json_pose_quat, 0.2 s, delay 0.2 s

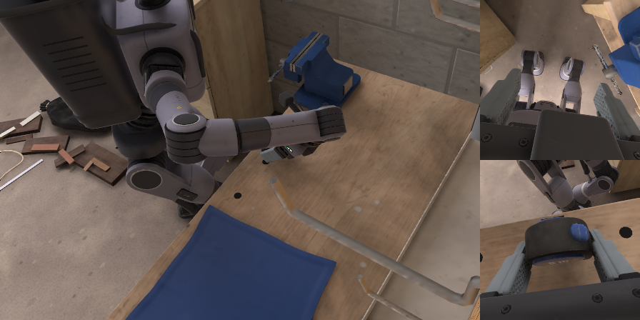R 286 -425 52, -49 51 -71, 72 70 1, 71. L 404 -3 203, 0 0 -100, 0 -100 0, 94. Camera 195 -1254 974, 0 66 -75, 98 -16 -14
{"right": {"position": [0.286, -0.425, 0.052], "rotation": [0.348, -0.359, -0.852, -0.151], "gripper": 0.071}, "left": {"position": [0.404, -0.003, 0.203], "rotation": [0.000, -1.000, 0.000, 0.000], "gripper": 0.094}}

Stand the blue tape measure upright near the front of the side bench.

{"right": {"position": [0.287, -0.425, 0.045], "rotation": [0.347, -0.360, -0.852, -0.151], "gripper": 0.061}, "left": {"position": [0.404, -0.003, 0.204]}}
